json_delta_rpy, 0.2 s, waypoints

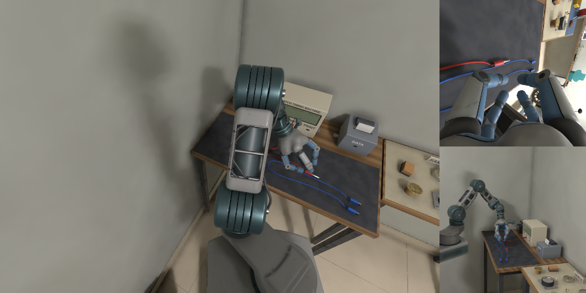R 399 -175 888, -42 -58 -70, -86 1 51, 32, tips 0 -26 157, 26 0 158, 0 26 158, -25 0 158. Base. Camera 15 161 1513, 61 -2 -79, -3 -100 0

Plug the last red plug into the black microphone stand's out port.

{"arm": {"position": {"x": -4.2, "y": 0.3, "z": -2.0}, "rotation": {"roll": -0.2, "pitch": 0.4, "yaw": -1.3}, "thumb": {"thumb_x": 0.0, "thumb_y": 0.2, "thumb_z": -0.1}, "index": {"index_x": -0.2, "index_y": 0.0, "index_z": -0.5}, "middle": {"middle_x": 0.0, "middle_y": 0.4, "middle_z": 0.7}, "ring": {"ring_x": -0.4, "ring_y": 0.0, "ring_z": 0.0}}}
